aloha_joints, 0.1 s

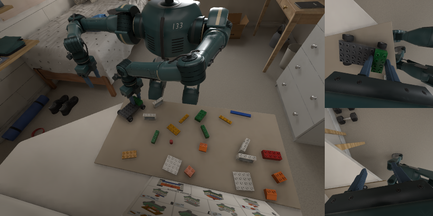R joints 127 94 -123 134 -89 95 122, 292 -360 131, 0 0 -100, -99 -14 0, 70. L joints 95 -8 -104 97 -87 75 -6, 307 -118 59, 0 0 -100, -94 33 0, 35. Torso joints 308. Base. Camera 744 225 653, -56 -25 -79, -32 95 -7
[1.656, -0.131, -1.815, 1.688, -1.515, 1.304, -0.103, 0.31, 2.224, 1.641, -2.140, 2.339, -1.547, 1.663, 2.138, 0.64, 0.308, 0.000, 0.000, 0.000]

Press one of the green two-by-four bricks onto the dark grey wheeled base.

[1.656, -0.131, -1.815, 1.686, -1.514, 1.305, -0.105, 0.41, 2.224, 1.641, -2.141, 2.339, -1.548, 1.662, 2.138, 0.64, 0.308, 0.000, 0.000, 0.000]
